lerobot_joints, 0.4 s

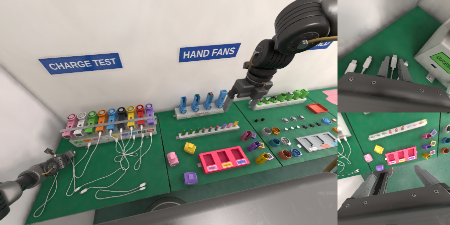R joints -35 134 39 128 -63 23 160, 414 -359 479, 0 0 -100, 0 -100 0, 110. L joints 33 46 -74 50 -3 -26 105, 566 605 22, 56 38 -73, 56 -83 0, 24. Torso joints 926. Base. Camera 127 -14 839, 64 -12 -76, -18 -98 0
{"right_j1.pos": -35.5, "right_j2.pos": 133.6, "right_j3.pos": 38.6, "right_j4.pos": 127.6, "right_j5.pos": -63.5, "right_j6.pos": 23.1, "right_j7.pos": 160.3, "right_grip.pos": 100, "left_j1.pos": 33.4, "left_j2.pos": 46.1, "left_j3.pos": -74.4, "left_j4.pos": 50.3, "left_j5.pos": -2.7, "left_j6.pos": -26.4, "left_j7.pos": 104.7, "left_grip.pos": 22, "t1.pos": 926.4, "forward.pos": 0.0, "left.pos": 0.0, "turn_left.pos": 0.0}

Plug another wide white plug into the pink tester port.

{"right_j1.pos": -35.5, "right_j2.pos": 133.6, "right_j3.pos": 38.6, "right_j4.pos": 127.5, "right_j5.pos": -63.5, "right_j6.pos": 23.1, "right_j7.pos": 160.3, "right_grip.pos": 100, "left_j1.pos": 33.3, "left_j2.pos": 45.0, "left_j3.pos": -74.4, "left_j4.pos": 48.2, "left_j5.pos": -2.3, "left_j6.pos": -25.5, "left_j7.pos": 104.4, "left_grip.pos": 22, "t1.pos": 926.4, "forward.pos": 0.1, "left.pos": 0.0, "turn_left.pos": 0.0}
